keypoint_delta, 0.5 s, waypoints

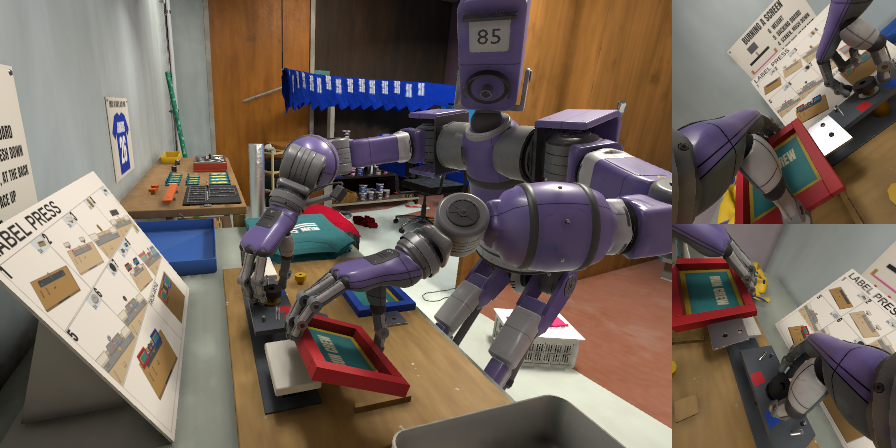R -102 296 595, 0 100 1, -55 1 -83, 43, tips 15 18 124, 24 76 125, 7 76 125, -10 40 66. L 9 285 442, -33 92 -21, 89 38 25, 96, tips 16 20 119, 21 -110 121, 4 -109 125, -12 -109 120. Base. Camera 390, 1 29 96, 100 -3 0

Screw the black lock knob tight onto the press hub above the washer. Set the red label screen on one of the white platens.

R501501501477500496524500499t500503500i500492500m500490500r500500499 L499499500502501501501503500t496485503i500516504m500515502r501507502 B500500500
